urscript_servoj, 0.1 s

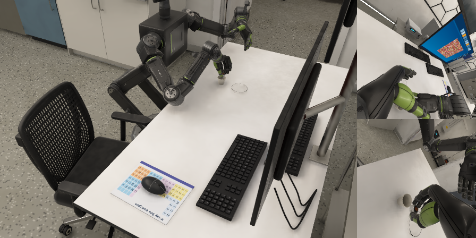R joints 57 30 -40 120 78 -89 -31, 411 -49 83, 32 3 -95, -12 99 -1, 18, tips 15 30 124, 21 63 125, 4 63 125, -12 57 122, -28 59 109. L joints 56 40 -25 118 85 -70 97, 444 52 248, -18 -96 -22, -93 9 37, 96, tips 15 12 123, 21 -106 124, 4 -106 125, -13 -107 122, -28 -104 102. Torso joints 291. Camera 925 -1484 994, -37 68 -63, 88 48 0
servoj([0.9979, 0.5316, -0.6962, 2.0859, 1.3627, -1.5535, -0.5464]) # right
rq_move(206) # right
set_thumb([0.015, 0.030, 0.124]) # right
set_index([0.021, 0.063, 0.125]) # right
set_middle([0.004, 0.063, 0.125]) # right
set_ring([-0.012, 0.057, 0.122]) # right
set_little([-0.028, 0.059, 0.109]) # right
servoj([0.9786, 0.7006, -0.4415, 2.0639, 1.4920, -1.2203, 1.7012]) # left
rq_move(0) # left
set_thumb([0.015, 0.012, 0.123]) # left
set_index([0.021, -0.106, 0.124]) # left
set_middle([0.004, -0.106, 0.125]) # left
set_ring([-0.013, -0.107, 0.122]) # left
set_little([-0.028, -0.104, 0.102]) # left
set_torso([0.291])

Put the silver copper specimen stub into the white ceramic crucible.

servoj([0.9965, 0.4848, -0.7358, 2.1008, 1.3463, -1.5480, -0.5403]) # right
rq_move(246) # right
set_thumb([0.016, 0.039, 0.122]) # right
set_index([0.021, 0.058, 0.124]) # right
set_middle([0.004, 0.059, 0.124]) # right
set_ring([-0.012, 0.058, 0.122]) # right
set_little([-0.028, 0.060, 0.109]) # right
